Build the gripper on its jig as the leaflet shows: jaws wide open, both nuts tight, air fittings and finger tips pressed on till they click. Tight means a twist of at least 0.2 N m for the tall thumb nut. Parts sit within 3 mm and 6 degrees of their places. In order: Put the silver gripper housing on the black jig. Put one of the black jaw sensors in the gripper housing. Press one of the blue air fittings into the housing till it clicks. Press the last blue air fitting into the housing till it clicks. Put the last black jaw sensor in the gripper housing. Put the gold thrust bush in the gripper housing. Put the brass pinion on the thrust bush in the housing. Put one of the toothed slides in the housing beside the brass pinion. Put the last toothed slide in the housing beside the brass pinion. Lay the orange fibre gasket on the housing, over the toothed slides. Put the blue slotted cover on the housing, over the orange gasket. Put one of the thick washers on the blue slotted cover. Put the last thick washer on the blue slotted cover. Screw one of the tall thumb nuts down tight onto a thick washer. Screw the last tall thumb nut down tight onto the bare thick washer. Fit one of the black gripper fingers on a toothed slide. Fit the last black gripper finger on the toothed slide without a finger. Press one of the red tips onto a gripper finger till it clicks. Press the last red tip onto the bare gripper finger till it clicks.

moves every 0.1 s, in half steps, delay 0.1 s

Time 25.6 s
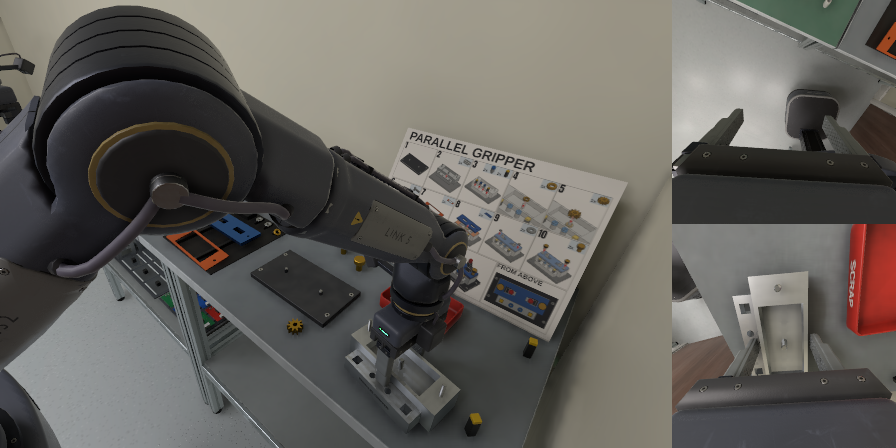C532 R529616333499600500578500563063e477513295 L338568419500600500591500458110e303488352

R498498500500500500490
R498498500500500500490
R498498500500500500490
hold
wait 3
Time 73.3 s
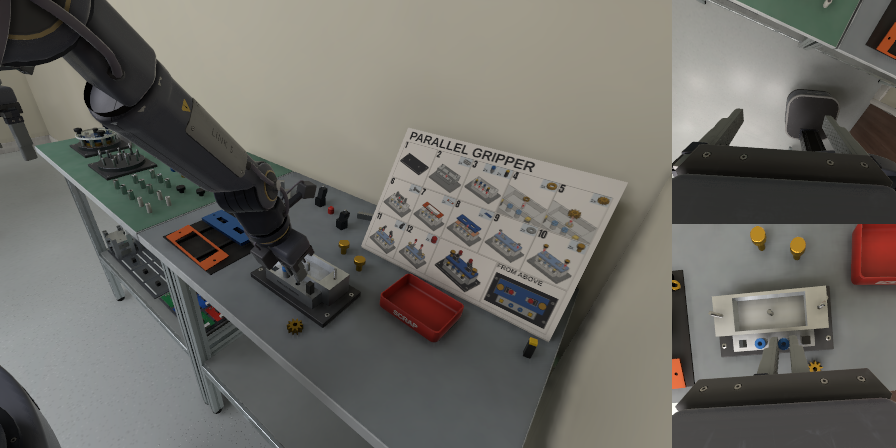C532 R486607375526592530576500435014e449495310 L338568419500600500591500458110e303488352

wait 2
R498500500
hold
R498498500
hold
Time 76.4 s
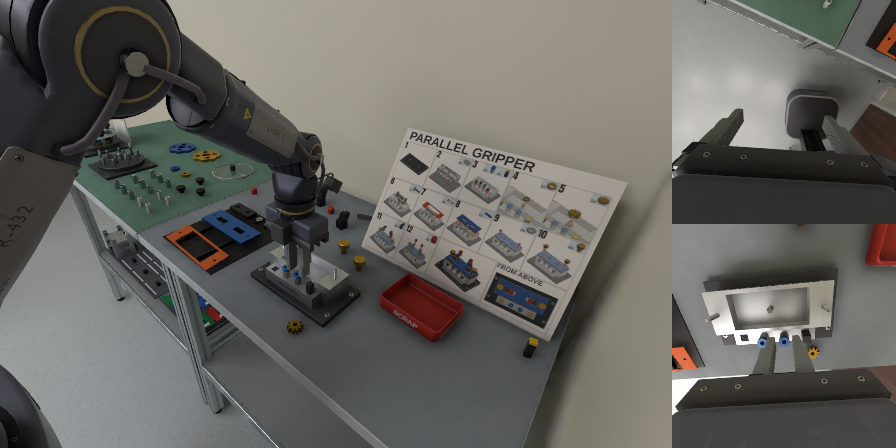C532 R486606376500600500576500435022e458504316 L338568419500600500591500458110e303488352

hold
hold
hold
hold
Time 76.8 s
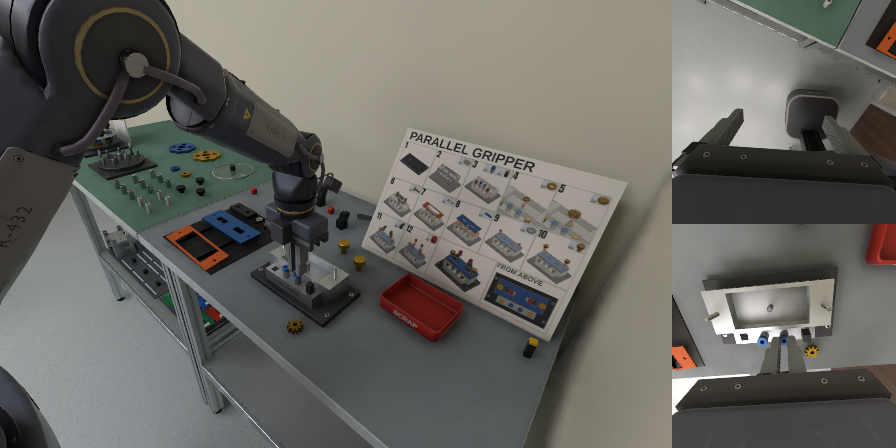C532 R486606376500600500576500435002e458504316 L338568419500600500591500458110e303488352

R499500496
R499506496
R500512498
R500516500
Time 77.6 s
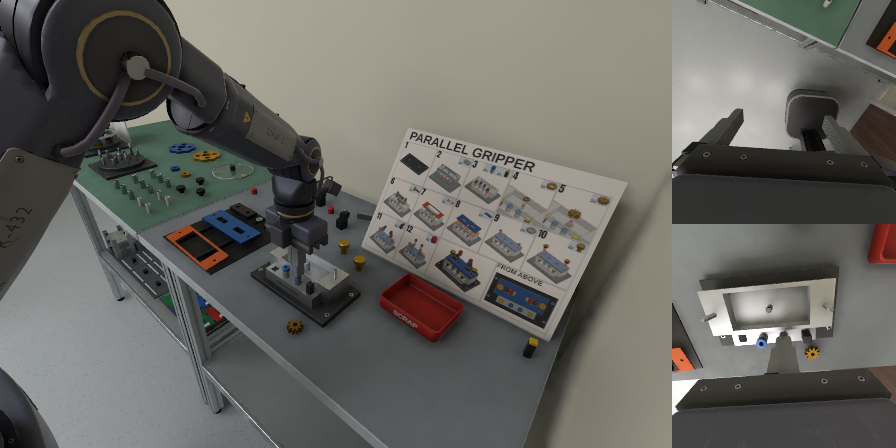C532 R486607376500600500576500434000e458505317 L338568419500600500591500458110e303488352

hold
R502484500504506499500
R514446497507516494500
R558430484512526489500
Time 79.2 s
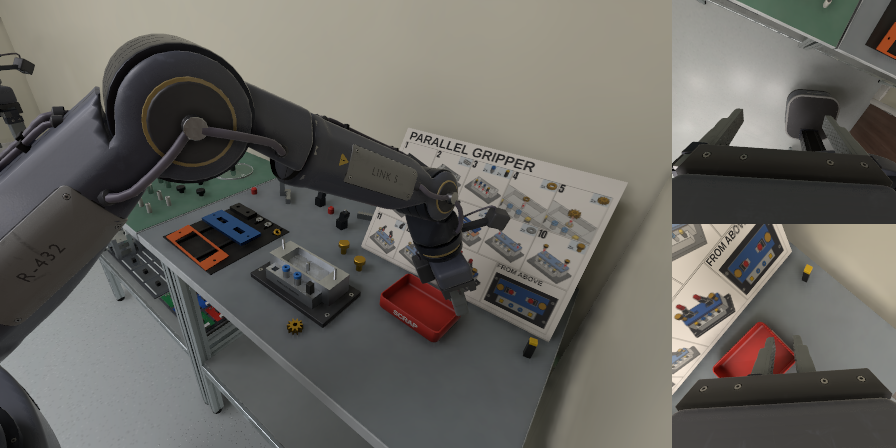C532 R559604354543590502504500400024e471516316 L338568419500600500591500458110e303488352

R618516459499536478500
R604514462497532480500
R583510469498526484500
R547506482500516490500
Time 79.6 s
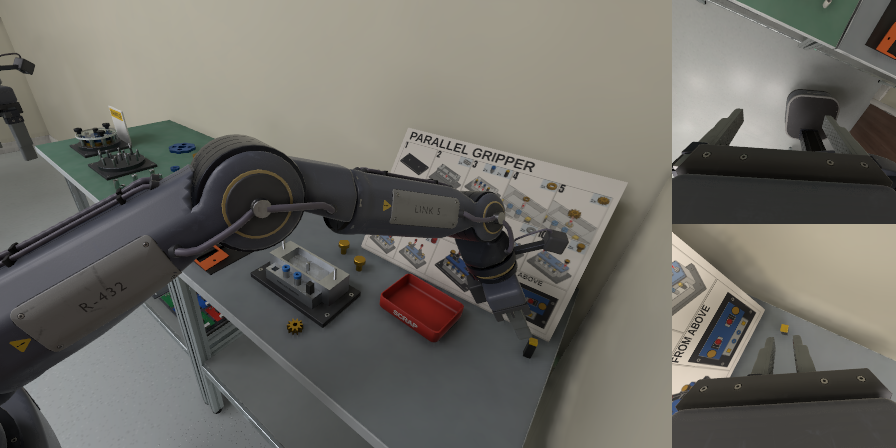C532 R583608345555583488479500402024e480536321 L338568419500600500591500458110e303488352

hold
hold
hold
hold
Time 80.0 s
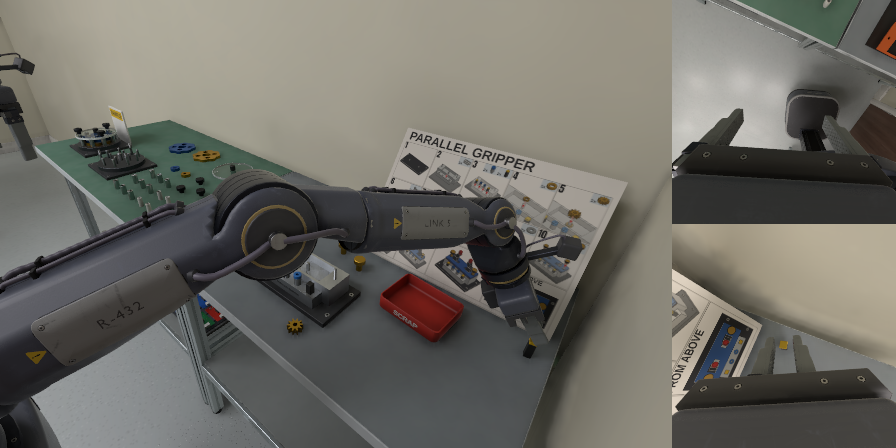C532 R587608344557581486475501403024e483544321 L338568419500600500591500458110e303488352

hold
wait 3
R496518499498498500500
R496538501
R498540500
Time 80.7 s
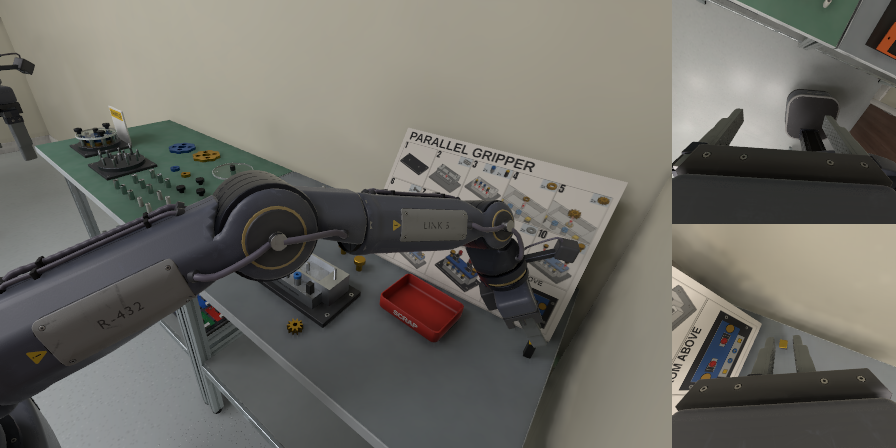C532 R586611344556581486476500403024e483545322 L338568419500600500591500458110e303488352

R500524500
R498512499
hold
hold
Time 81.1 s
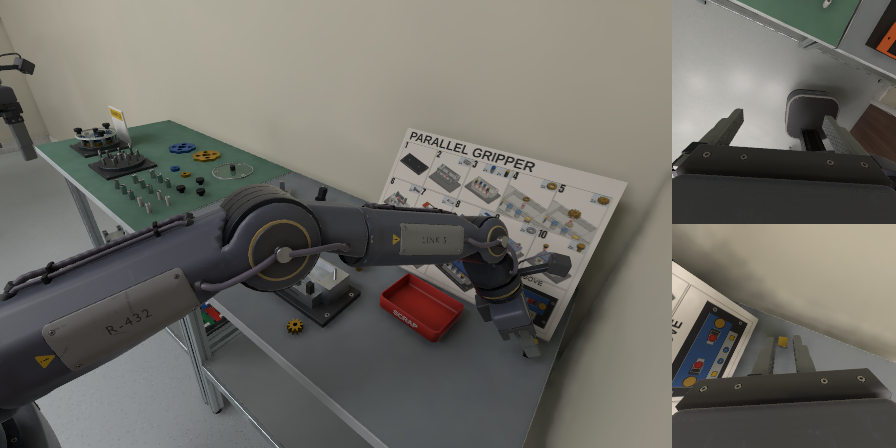C532 R587617344556581485475500403024e484549322 L338568419500600500591500458110e303488352

R498496499501500498476
hold
R498496499500500500500
hold
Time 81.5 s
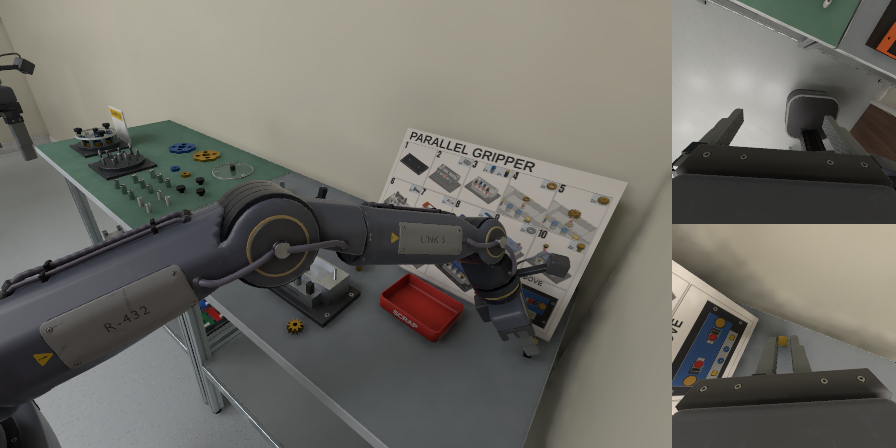C532 R587616344557581486476500403011e484548323 L338568419500600500591500458110e303488352

hold
hold
hold
hold
R478458503498488499500
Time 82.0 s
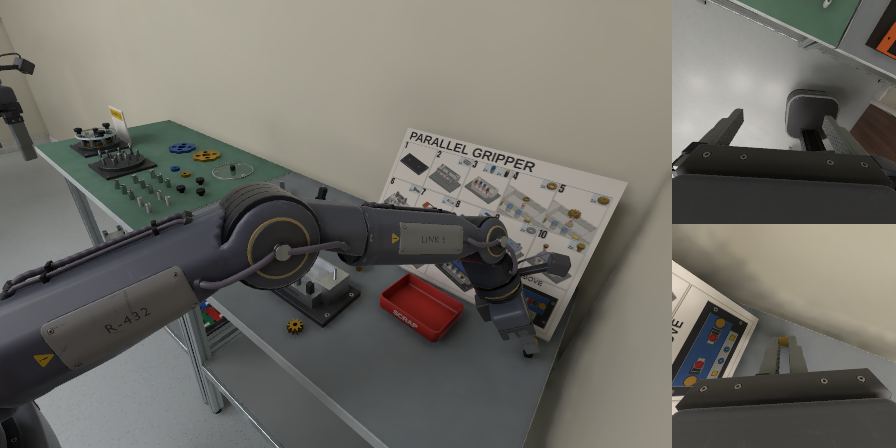C532 R587616344557581486476500403011e484548322 L338568419500600500591500458110e303488352

R455420509497478497500
R424418517497474497500
R398448519496472499500
R382470523496472499500
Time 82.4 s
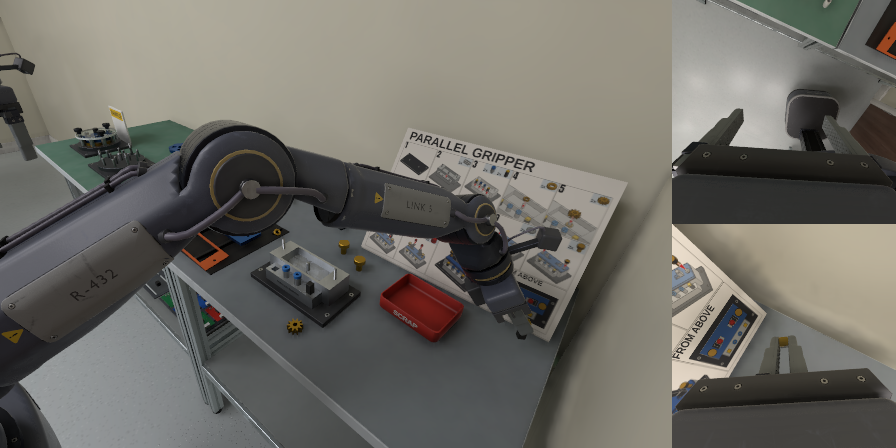C532 R579605346560580492488499401011e476529322 L338568419500600500591500458110e303488352

R376482522495470497500
R366490526495468497500
R363492527495468497500
R369492530495470497500
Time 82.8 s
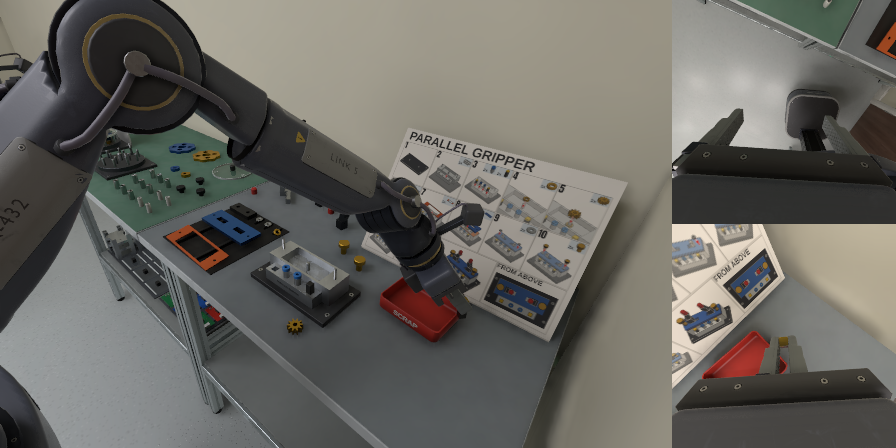C532 R552600352562578504511496401011e458508322 L338568419500600500591500458110e303488352

R370492534497470495500
R371492538497468495500
R373492543497468495500
R376490549497470497500
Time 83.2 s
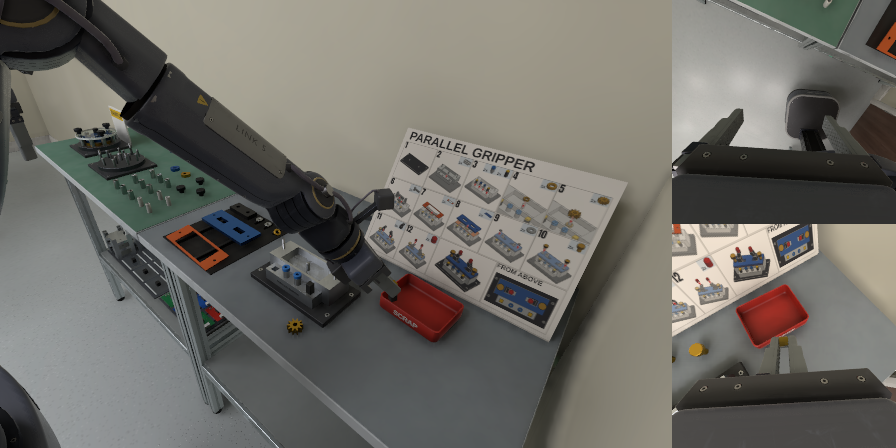C532 R525598359563576517534493406011e438498326 L338568419500600500591500458110e303488352

R374490556499468494500
R381490560499468494500
R382490566499468494500
R384498565499470496500
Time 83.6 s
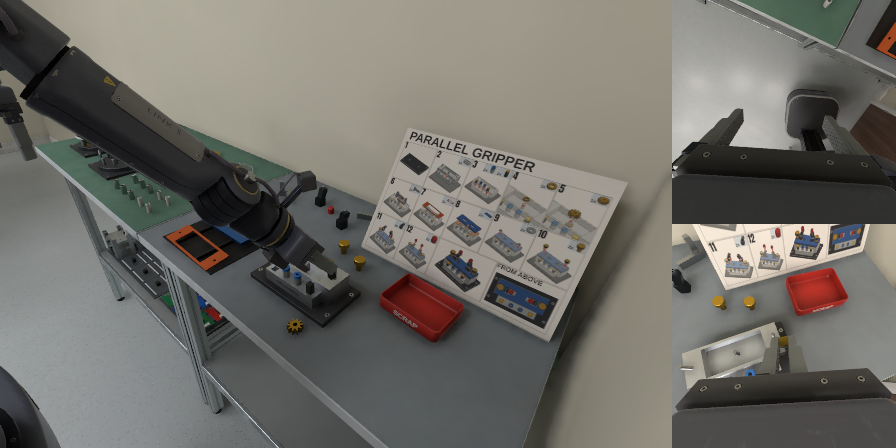C532 R498596371561574530554490417011e416496329 L338568419500600500591500458110e303488352

R386512565499468496500
R411534550501472496500e418542536
R446554530501478496500e432562558
R473550515500486498500e459554549
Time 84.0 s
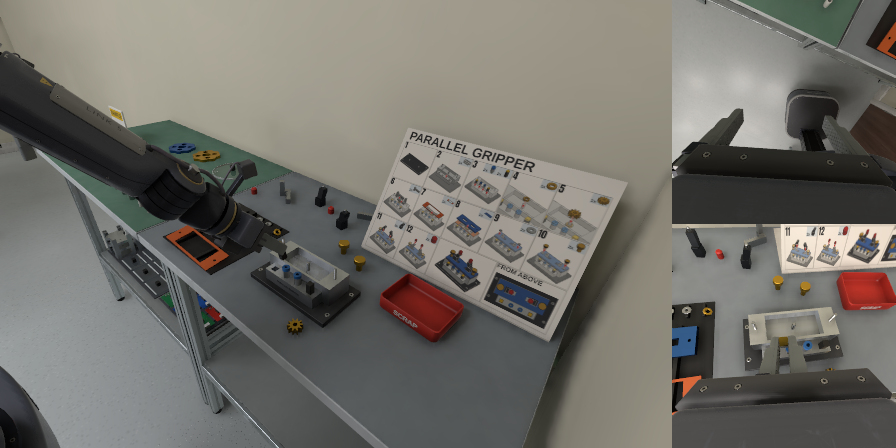C532 R476599384555572542570487430011e398500332 L338568419500600500591500458110e303488352

Re487526524
hold
R501498496
hold
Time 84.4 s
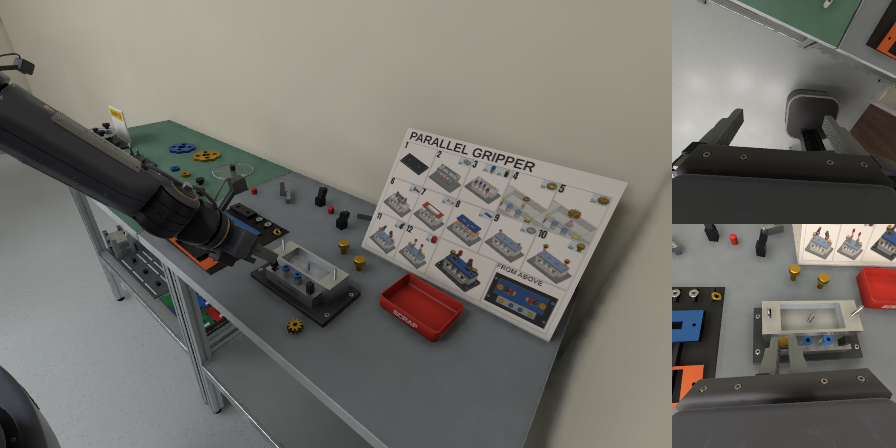C532 R472605386553571545574486435011e392506339 L338568419500600500591500458110e303488352

R501502498
R502506500
R502508500
R501506498
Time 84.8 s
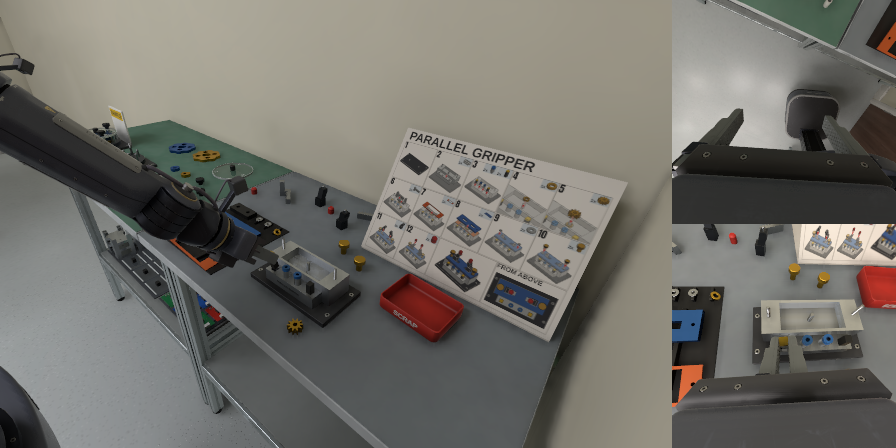C532 R473606386553571545574486435011e392507339 L338568419500600500591500458110e303488352

R500502498
R495500497
R495502497501500504500
R499502496500500508500
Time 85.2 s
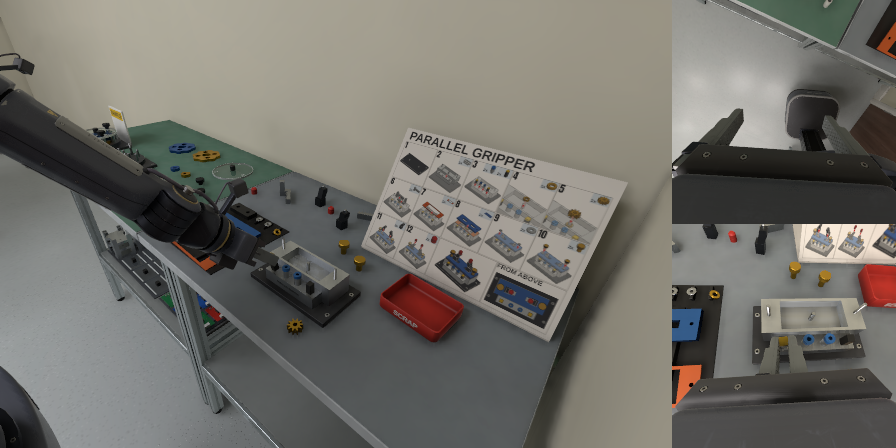C532 R472607387553571545574486435011e391508340 L338568419500600500591500458110e303488352

R501504498499498515500
R501506498497498523500
R503508497498500525500
R503508497499500521500
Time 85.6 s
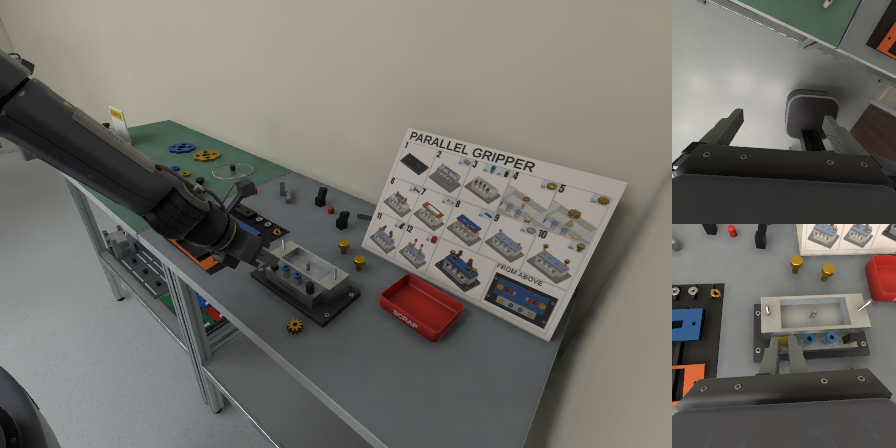C532 R473608387546576545575493435011e404502336 L338568419500600500591500458110e303488352

R501506498499500513500
R500506498
R500508498
R500510498
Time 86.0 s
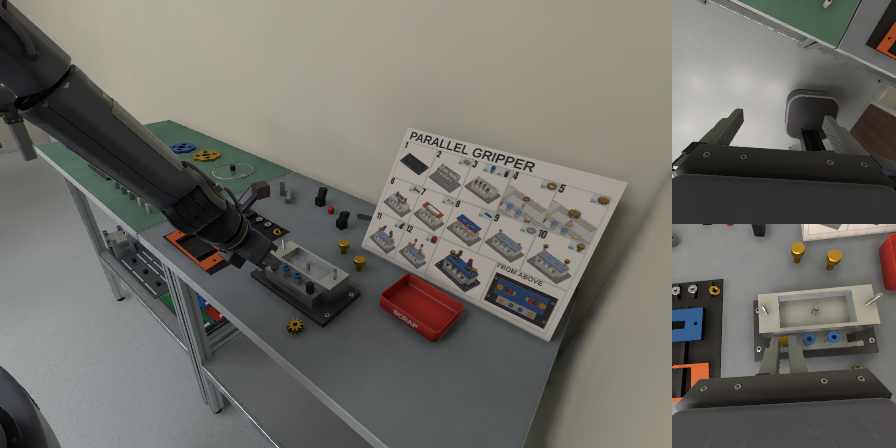C532 R473610387539581544576500435011e418497331 L338568419500600500591500458110e303488352

R500506498
hold
hold
R500502498500500502510
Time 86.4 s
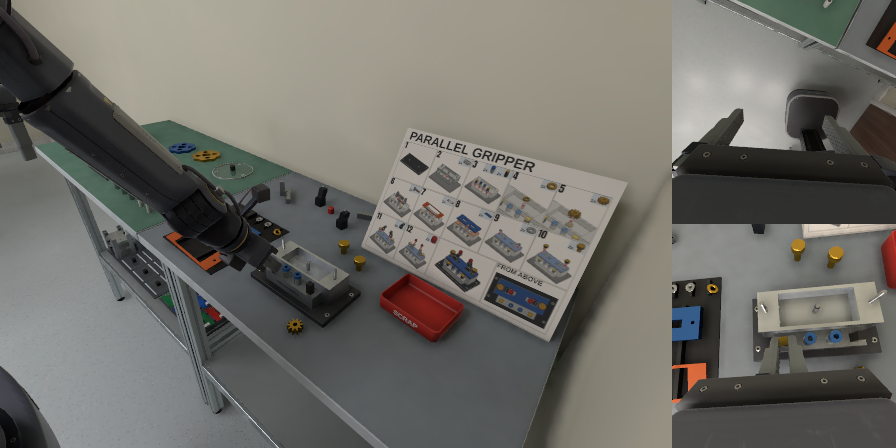C532 R473611387539581544576500435011e417499333 L338568419500600500591500458110e303488352

R500502498500500502507
hold
hold
R501486498501500498500
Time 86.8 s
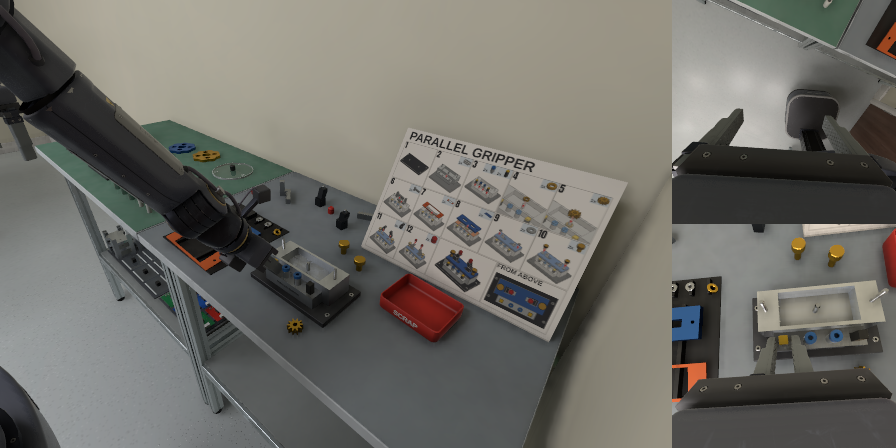C532 R473611387538581544576500435018e417499333 L338568419500600500591500458110e303488352

R505448495507500494500
R517428484514500488500
R550454453522500482500e455506509
R580488431531500476500e473544560
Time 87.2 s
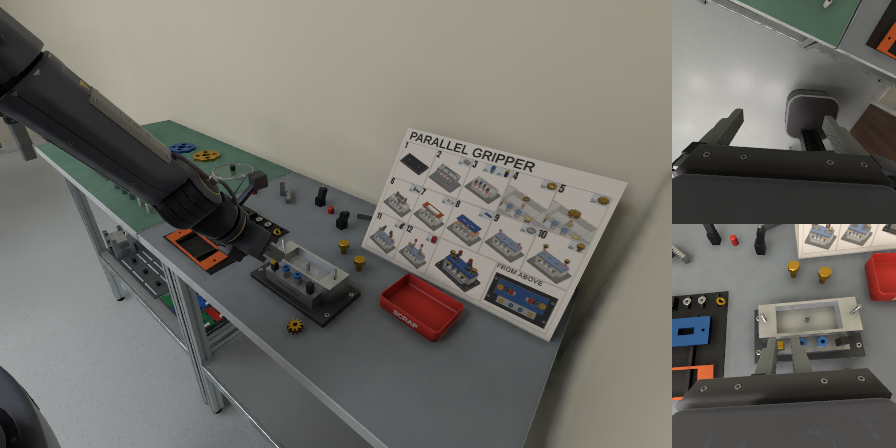C532 R476601384542576550576501435018e414495328 L338568419500600500591500458110e303488352

R587502427532500472500e505564581
R572504439527500475500e528566573
R542504461515500484500
R515500484507500494500
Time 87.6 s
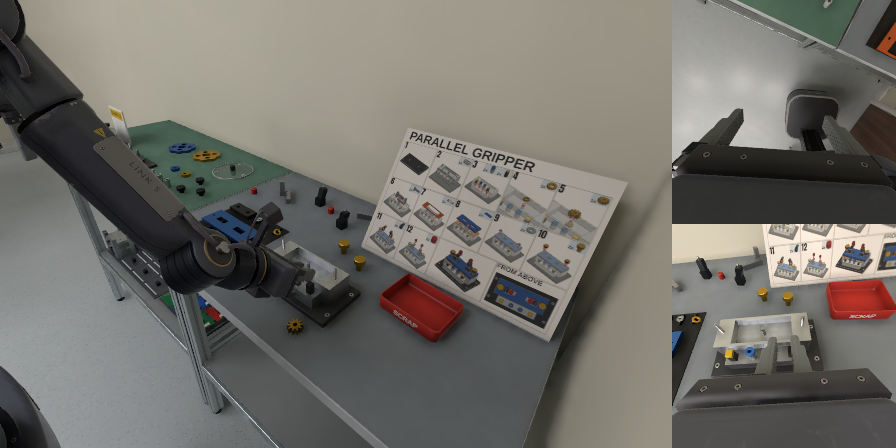C532 R492602371554556563576500435018e414505341 L338568419500600500591500458110e303488352

hold
hold
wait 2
R500500500
R502500500
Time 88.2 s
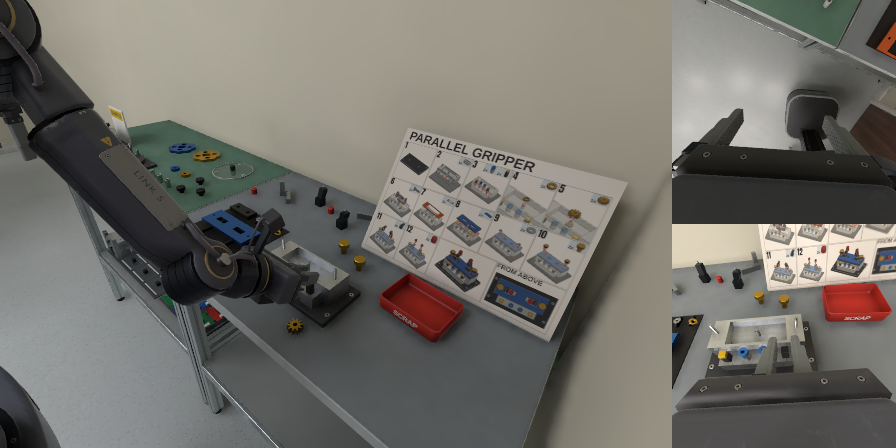C532 R493602370554554564576501435018e415507343 L338568419500600500591500458110e303488352

R501500498
hold
hold
R500520498
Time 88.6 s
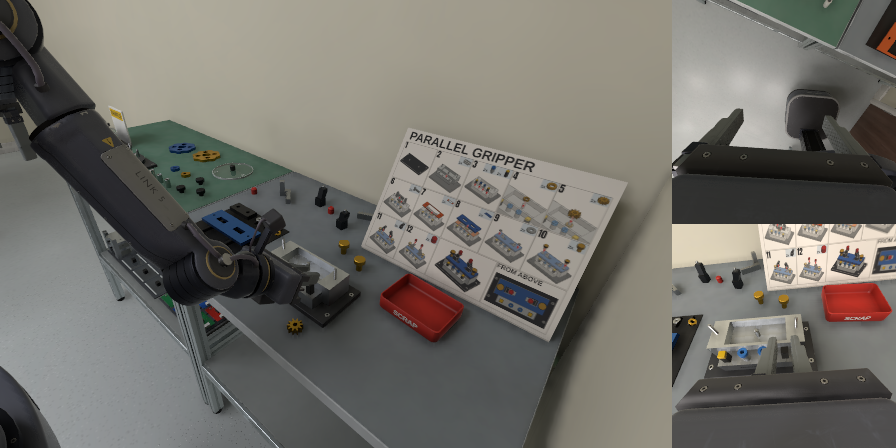C532 R493602370554554564576501435018e415508343 L338568419500600500591500458110e303488352

R500542498
R500542498
R499526496
R497512497
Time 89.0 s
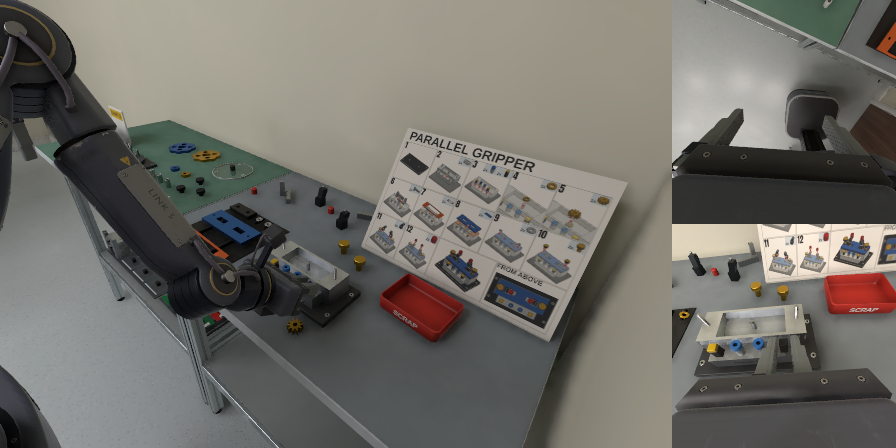C532 R493609371554554564576500435018e417514348 L338568419500600500591500458110e303488352

hold
R500500498
R501500498500500500482
hold
R500498498
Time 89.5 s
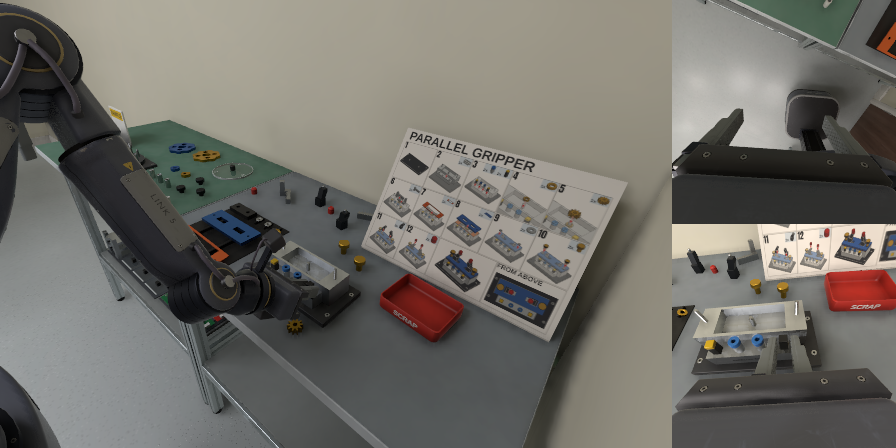C532 R493611370554554564576501435018e418515349 L338568419500600500591500458110e303488352

hold
hold
hold
R500492498
R500486498e491492496
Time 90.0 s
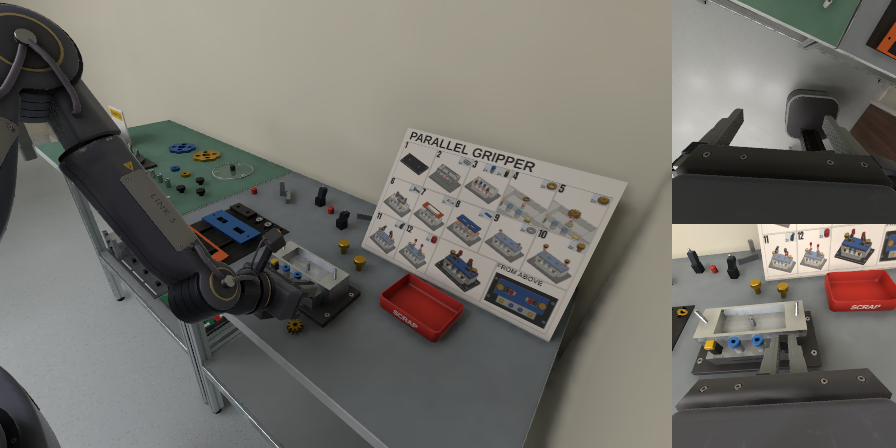C532 R493610370554554564576500435011e418515349 L338568419500600500591500458110e303488352

R500482498
R500482498
R501480498
R501480498
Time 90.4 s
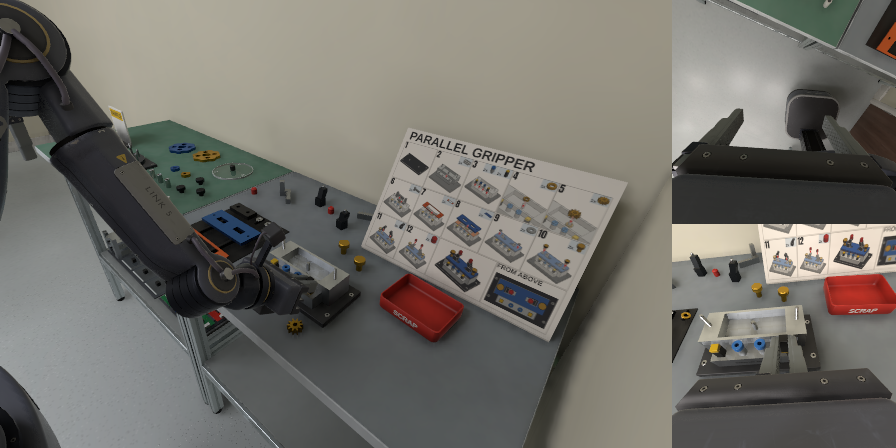C532 R492607370554554564576501435011e417513347 L338568419500600500591500458110e303488352

R500480498
R499482496497502503500
R503484489483506516500
R507486480468510530500
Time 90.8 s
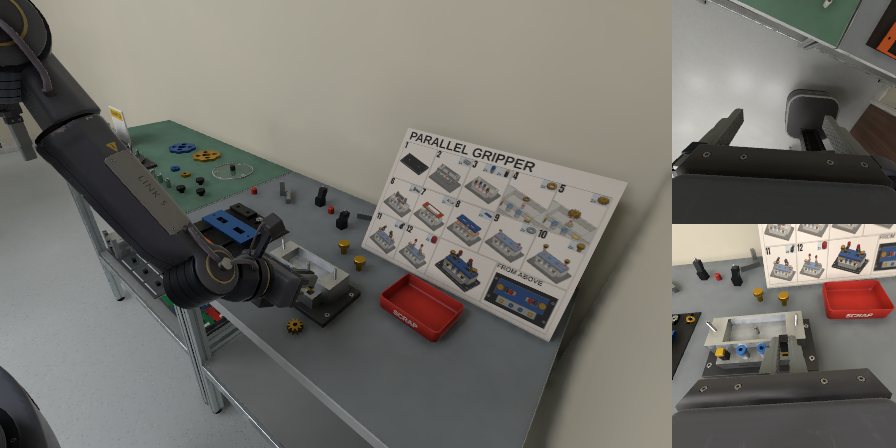C532 R493604370554555563576501435011e416508343 L338568419500600500591500458110e303488352

R510488475468512528500
R511494477478510518500
R506504484485506514500e557476437
R503508489487504514500e565484437
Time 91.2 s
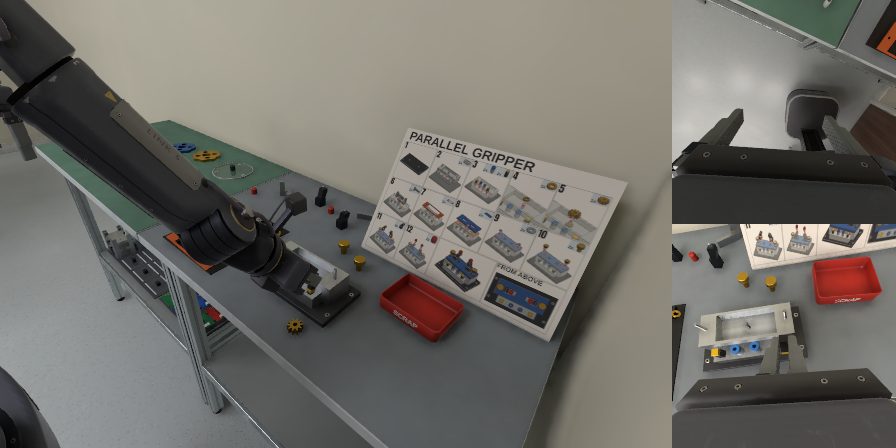C532 R494602366546575547571501429011e425493323 L338568419500600500591500458110e303488352

R503510487489504513500
R505504486490504511500
R507500488490504511500
R507498488488504511500
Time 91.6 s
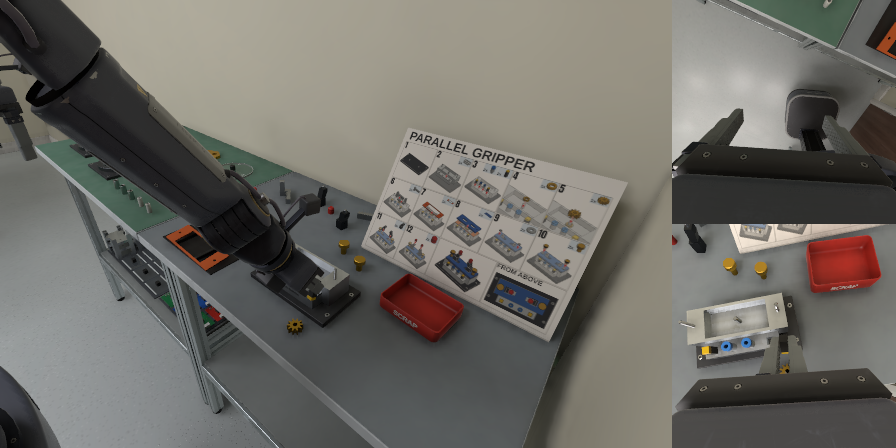C532 R495604364541583539568500427011e441491308 L338568419500600500591500458110e303488352

R503502487489504513500
R504510483482506521500
R508518473473510533500
R510524465464514546500
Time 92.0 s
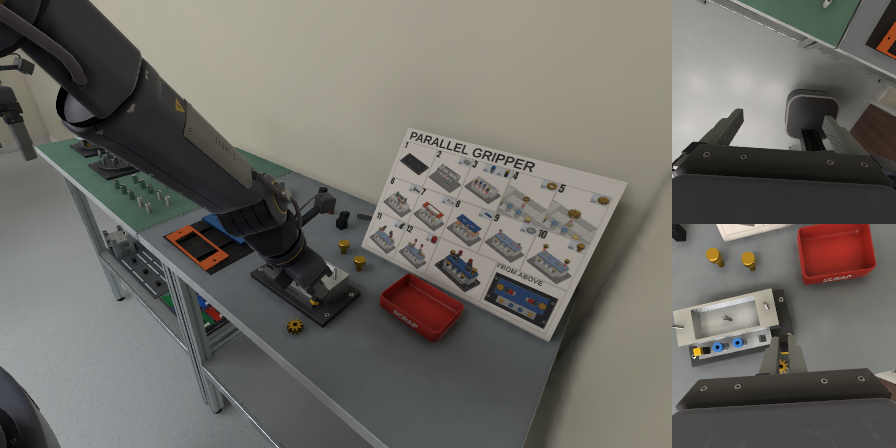C532 R497604361534590529565500424011e453494297 L338568419500600500591500458110e303488352

R508526459459516553500
R508526457458518558500
R507528459460520563500
R504532464462520563500
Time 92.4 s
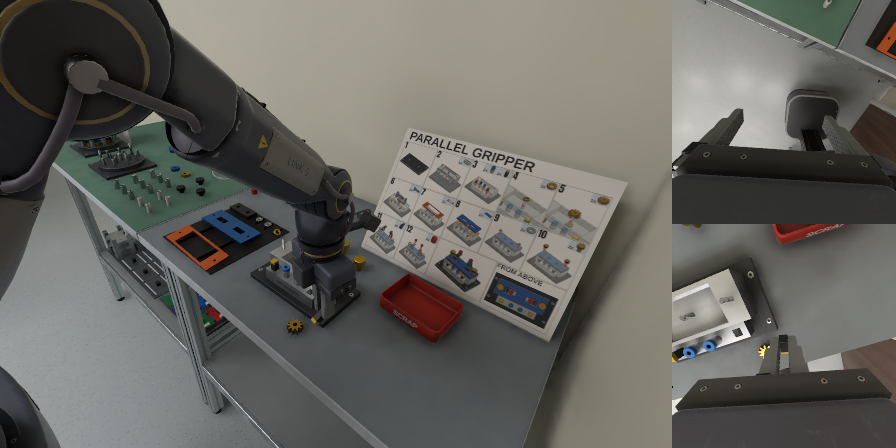C532 R500610353499600499556500417011e466504301 L338568419500600500591500458110e303488352

R499536469465518560500
R496538476470516555500
R495524487481510533500
R497508495
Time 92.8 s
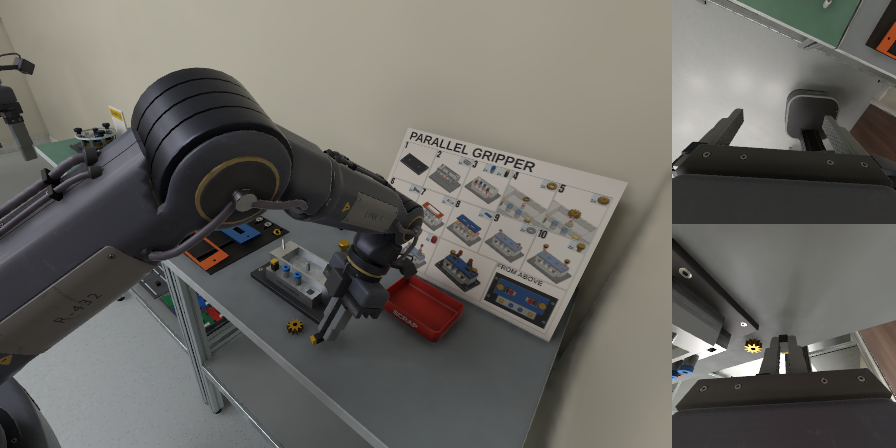C532 R500617347455587479544501410011e480525311 L338568419500600500591500458110e303488352

R497498497498500500500
hold
hold
R498500500501500498500
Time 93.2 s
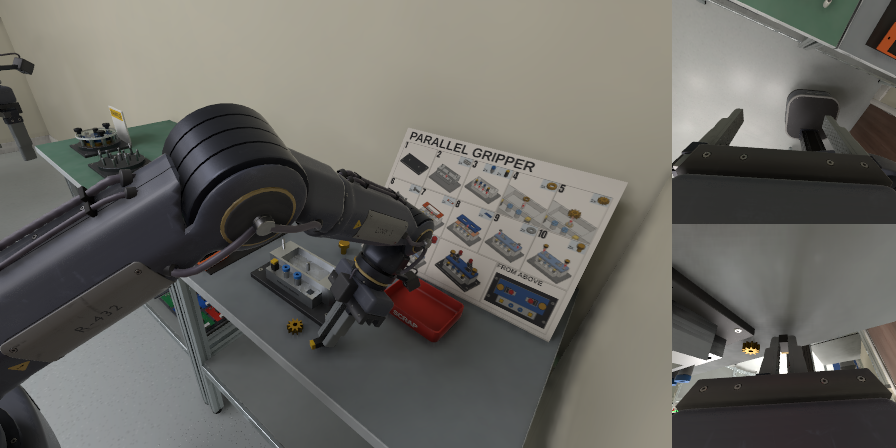C532 R500618347451584477543500410011e481529313 L338568419500600500591500458110e302488352

R496502499507500486500
R496502499512500474500
R495504497511500477500
R498506499
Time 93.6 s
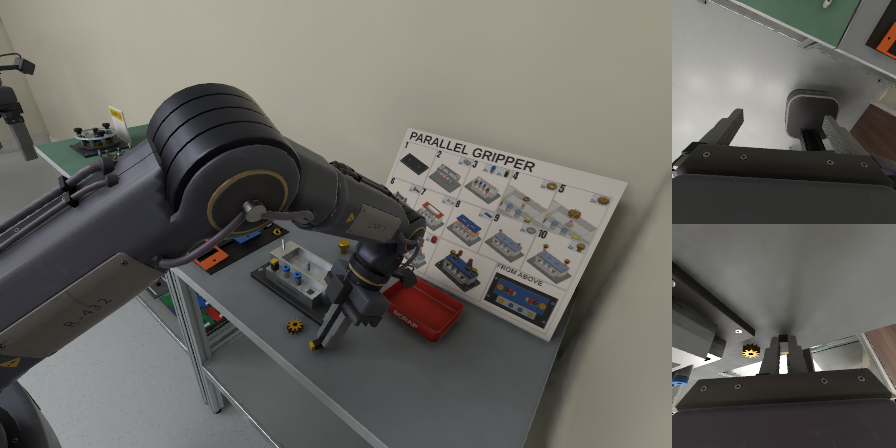C532 R500619347459589481543500410011e479523310 L338568419500600500591500458110e303488352

R500508500
R500506500
R500504498
R500504498
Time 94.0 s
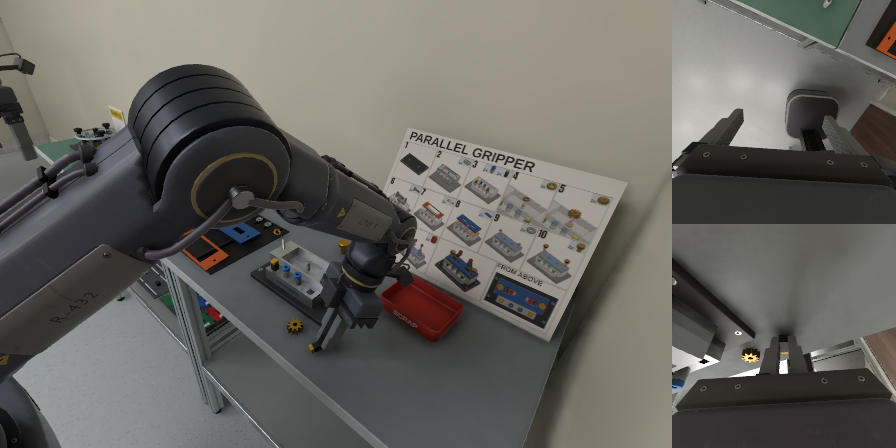C532 R500620347462591482543500410011e478522310 L338568419500600500591500458110e303488352

R500506498
R500498498
hold
hold
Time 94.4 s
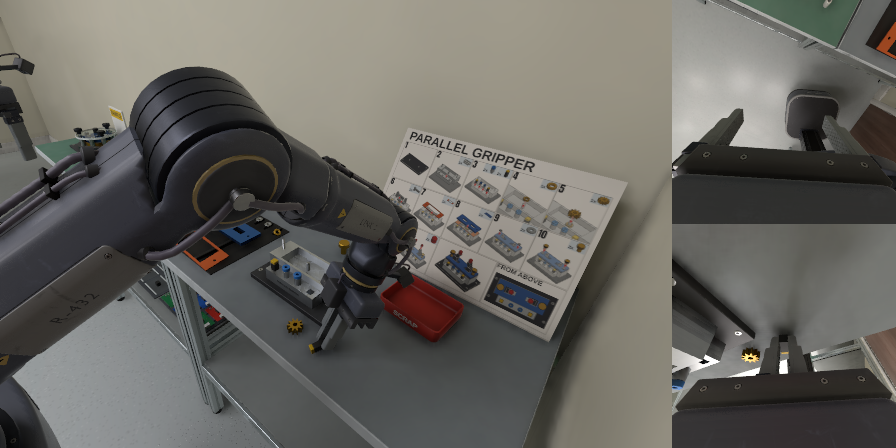C532 R500620347462591482543500410011e478522310 L338568419500600500591500458110e303488352

hold
hold
hold
R498500499500500500510
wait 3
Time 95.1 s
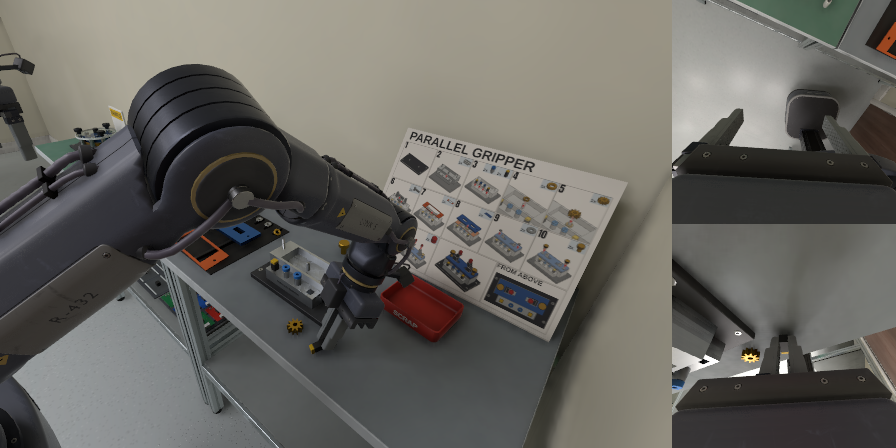C532 R500620347463591482543500410013e478522310 L338568419500600500591500458110e303488352

hold
hold
R499488496500490500500
R499472494499472502500
R499466494499450502500
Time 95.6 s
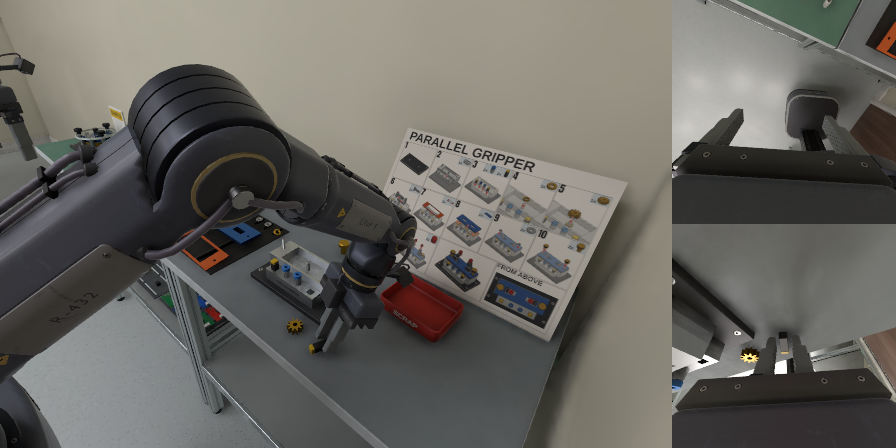C532 R500620347463591481545500411021e478521310 L338568419500600500591500458110e303488352

R498474490497432505500
R497486488493424506503
R497492488493420504500
R495494489492420502500
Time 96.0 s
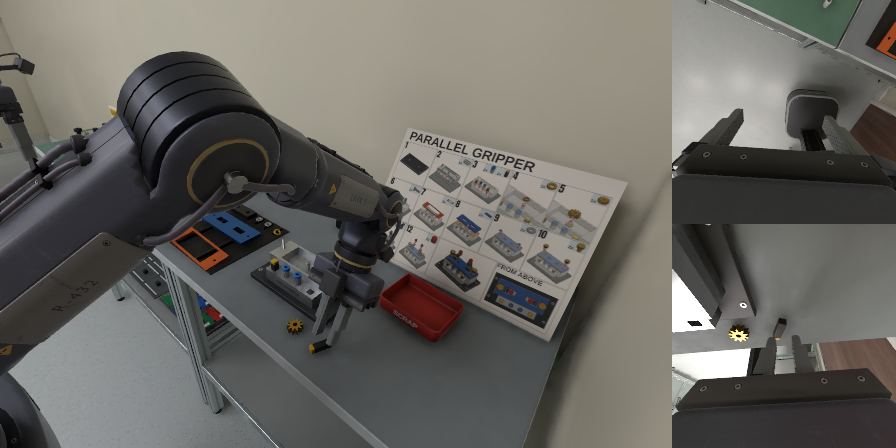C532 R500615345472589464579500439021e476520313 L338568419500600500591500458110e303488352

R497494486492420502500
R498496490492418500500
R498496492492420500500
R499496494491418498500
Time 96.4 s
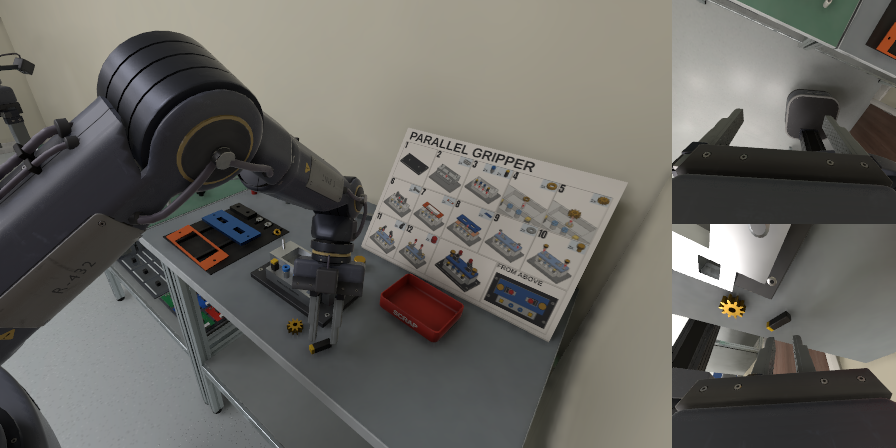C532 R499614343497587450600500494024e471517316 L338568419500600500591500458110e303488352

R501496494491420498500e482476492
R499498496493420496500
R500498498495420495500
R498496500495420495500
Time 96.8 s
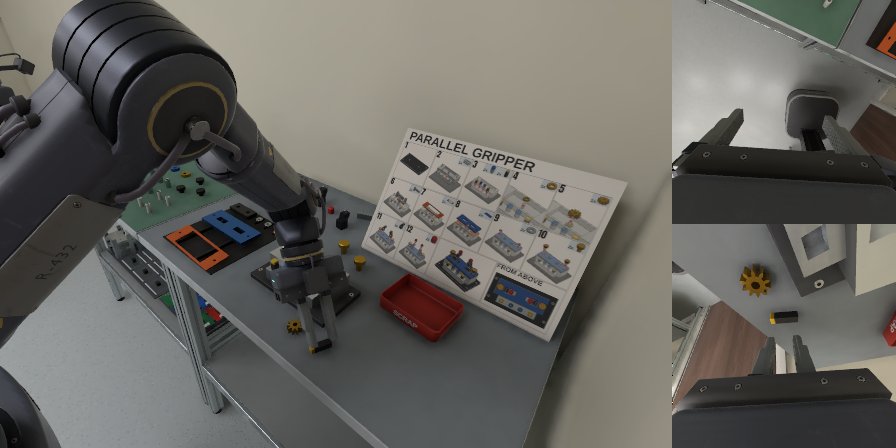C532 R499614342528583452586500551024e467511315 L338568419500600500591500458110e303488352

R496498501494420493500
R495498503496422493500
R495498505498422492500
R495498505498418492500e492476461
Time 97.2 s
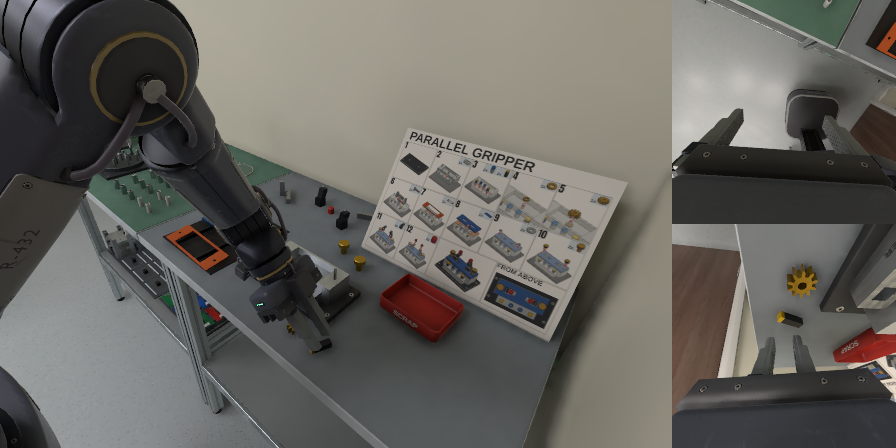C532 R499613343554580474543500590024e462505310 L338568419500600500591500458110e303488352

R493498506500420492500
R492496508500420492500
R488496509502418491500
R487498505502436493500
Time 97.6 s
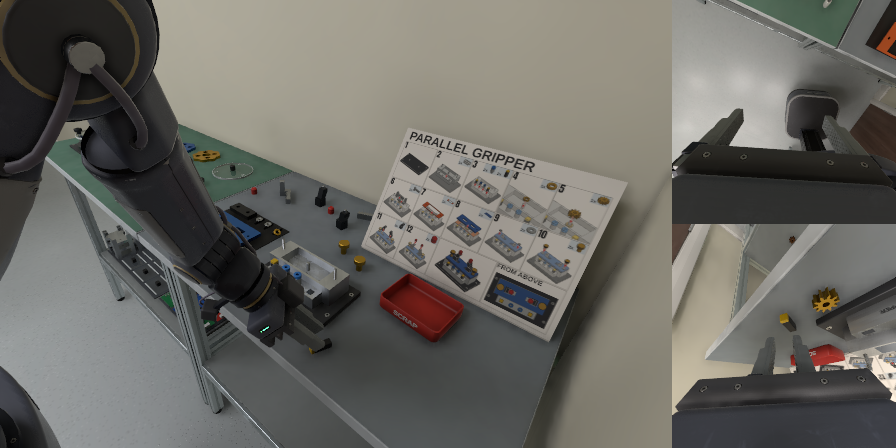C532 R497613344564576509486500599024e461500301 L338568419500600500591500458110e303488352

R492500500501470498500
hold
hold
hold
